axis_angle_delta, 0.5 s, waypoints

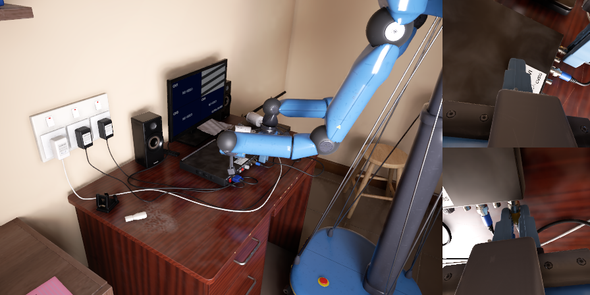R 437 137 22, 0 14 -99, -1 -99 -14, 12. L 517 222 54, 23 -73 -64, -96 -30 -1, 0. Base. Camera -55 1230 708, 48 -74 -48, -83 -56 3

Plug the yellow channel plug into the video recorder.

right position: 0.2 -0.1 -0.1; rotation: 1.00 -0.02 0.00 20.2; gripper: 0.0
left position: 0.0 0.0 -0.2; rotation: 0.58 0.79 0.19 0.3
base: 0.0 0.0 0.0
